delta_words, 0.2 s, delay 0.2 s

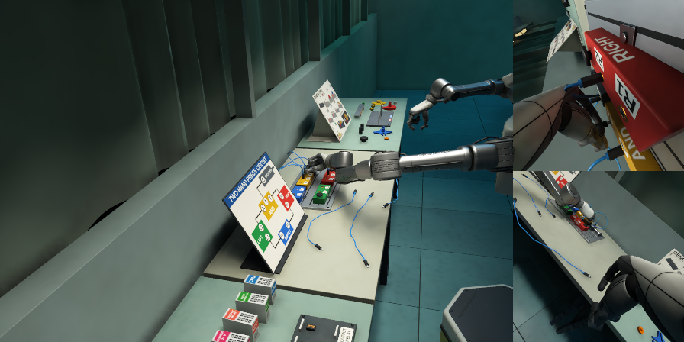R 762 745 2105, -1 100 0, -100 -1 3, 13, tips 16 30 123, 18 71 124, 7 47 80, -11 43 71. L 163 834 1908, -91 37 16, -17 0 -98, 0, tips 18 -40 122, 19 -60 123, 7 -49 67, -11 -46 60. Base. Camera 899, -3 40 92, 100 8 0

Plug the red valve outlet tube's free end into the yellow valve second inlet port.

R right 0 open 1t500500500i500500500m499500500r500500500 L down 4 tipaway 0t501479490i504519489m500500500r500500500 B500500500
